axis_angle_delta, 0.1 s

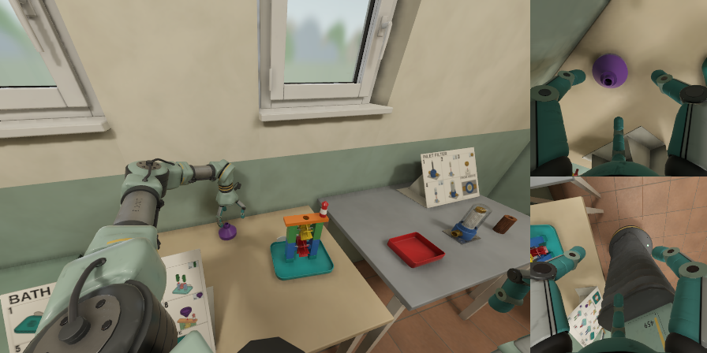R 344 -125 409, 2 0 -100, -95 -31 -2, 104, tips 0 -60 147, 52 30 146, -52 30 147. L 455 588 121, -1 1 -100, 68 -73 -1, 103, tips 0 59 147, 52 -30 147, -51 -30 147. Base. Head 41 30. Camera 94 61 686, 66 56 -50, 65 -76 0

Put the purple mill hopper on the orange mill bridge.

right position: 0.0 0.0 0.0; thumb: 0.0 -0.1 0.0; index: 0.0 0.0 0.0; middle: 0.0 0.0 0.0
left position: -0.8 2.1 -3.0; rotation: -0.01 0.01 1.00 5.0; gripper: 10.3; thumb: 0.0 0.0 0.0; index: -0.1 0.0 0.0; middle: 0.0 0.0 0.0
base: 0.0 0.0 0.0
